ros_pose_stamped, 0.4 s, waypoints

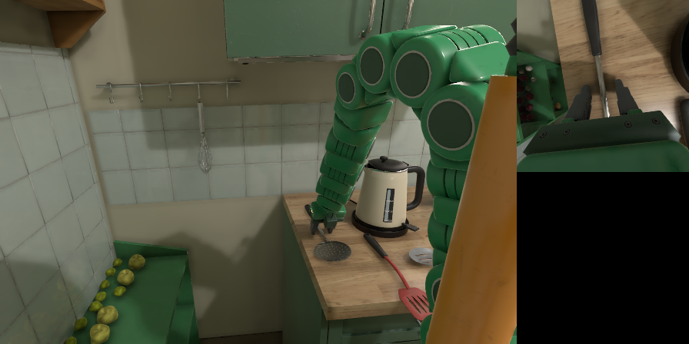R 566 77 17, 45 0 -89, 1 -100 0, 44. Camera -212 335 513, 94 -7 -35, -8 -100 -3
pose: {position: {x: 0.5661, y: 0.0772, z: 0.0170}, orientation: {x: -0.973, y: -0.004, z: -0.231, w: 0.001}}
gripper: {position: 0.0444}

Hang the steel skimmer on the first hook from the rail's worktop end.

pose: {position: {x: 0.5662, y: 0.0773, z: 0.0167}, orientation: {x: -0.973, y: -0.004, z: -0.231, w: 0.001}}
gripper: {position: 0.0004}
